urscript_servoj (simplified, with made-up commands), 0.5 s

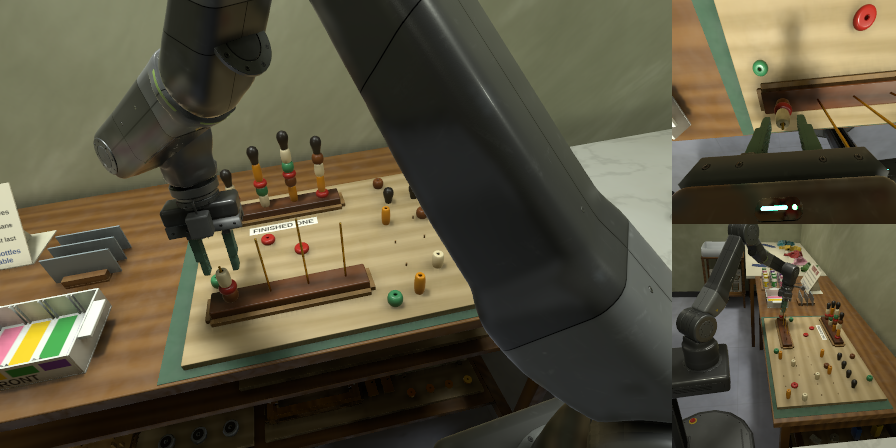R joints -42 49 69 7 67 45, 503 347 122, -15 1 -99, -10 -100 0, 37. Torso joints 472. Base. Camera 16 243 533, 77 -16 -61, -27 -96 -9
servoj([-0.7347, 0.8628, 1.2121, 0.1200, 1.1706, 0.7792])
rq_move(170)
set_torso([0.472])
set_base([0.000, 0.000, 0.0000])

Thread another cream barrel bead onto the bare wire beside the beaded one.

servoj([-0.5700, 0.8063, 1.2474, 0.1617, 1.2793, 0.6158])
